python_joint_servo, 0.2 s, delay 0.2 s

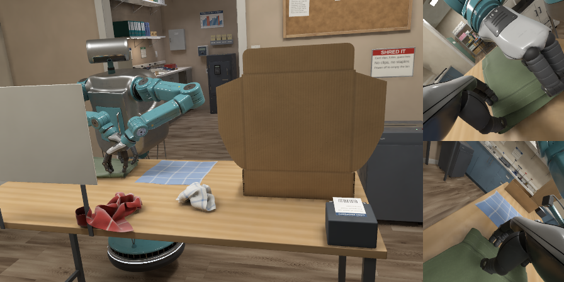R joints 81 -22 -93 72 83 -53 -18, 293 271 34, 0 -1 -100, -32 95 -1, 38, tips 15 20 124, 21 73 125, 4 73 125. L joints 68 88 -80 117 110 -39 -49, 399 322 35, 3 -6 -100, -49 87 -7, 38, tips 15 -20 124, 21 -73 126, 4 -74 125. Torso joints 255. Base. Camera 1342 1501 536, -78 -56 -27, -56 82 -7
right.servo_j([1.422, -0.387, -1.625, 1.253, 1.450, -0.932, -0.308])
right.gripper.move(0.038)
right.move_thumb(0.015, 0.020, 0.124)
right.move_index(0.021, 0.073, 0.125)
right.move_middle(0.004, 0.073, 0.125)
left.servo_j([1.192, 1.543, -1.401, 2.050, 1.922, -0.674, -0.850])
left.gripper.move(0.038)
left.move_thumb(0.015, -0.020, 0.124)
left.move_index(0.021, -0.073, 0.126)
left.move_middle(0.004, -0.074, 0.125)
torso.move(0.255)
base.move(0.000, 0.000, 0.000)

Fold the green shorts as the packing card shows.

right.servo_j([1.401, -0.383, -1.639, 1.247, 1.438, -0.919, -0.317])
right.move_index(0.021, 0.074, 0.125)
right.move_middle(0.004, 0.074, 0.125)
left.servo_j([1.174, 1.530, -1.412, 2.044, 1.909, -0.649, -0.853])
